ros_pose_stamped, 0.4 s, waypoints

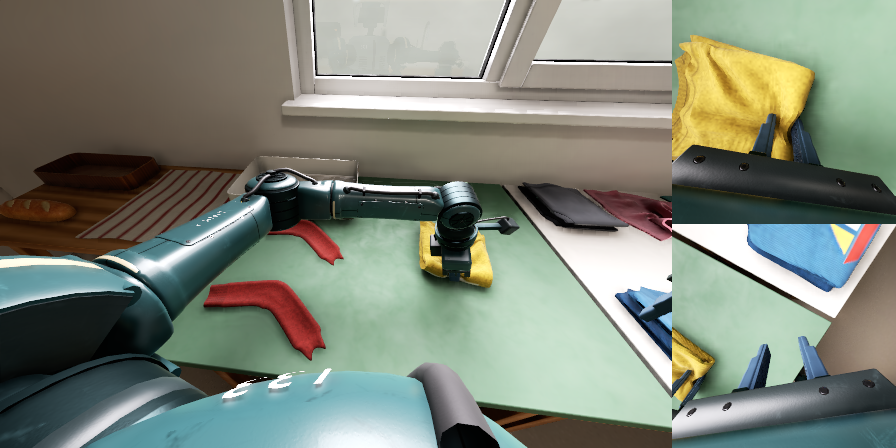R 409 -356 123, 8 -5 -100, -56 -83 0, 40. L 493 -101 18, 20 -29 -94, -98 -11 -17, 23. Base. Head 22 42. Camera 107 32 436, 69 28 -67, 38 -93 0
right_pose: {position: {x: 0.4094, y: -0.3563, z: 0.1231}, orientation: {x: 0.955, y: -0.294, z: 0.046, w: 0.013}}
right_gripper: {position: 0.0400}
left_pose: {position: {x: 0.4932, y: -0.1009, z: 0.0179}, orientation: {x: 0.725, y: -0.666, z: 0.173, w: 0.040}}
left_gripper: {position: 0.0232}
base: {forward: 0.0000, left: 0.0000, turn_left: 0.000}
head: {pan: 0.386, tilt: 0.732}

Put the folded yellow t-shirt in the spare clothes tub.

right_pose: {position: {x: 0.4096, y: -0.3561, z: 0.1229}, orientation: {x: 0.955, y: -0.294, z: 0.046, w: 0.013}}
left_pose: {position: {x: 0.4981, y: -0.1009, z: 0.0162}, orientation: {x: 0.724, y: -0.667, z: 0.173, w: 0.040}}
left_gripper: {position: 0.0137}
base: {forward: 0.0000, left: -0.0001, turn_left: 0.000}
head: {pan: 0.384, tilt: 0.732}
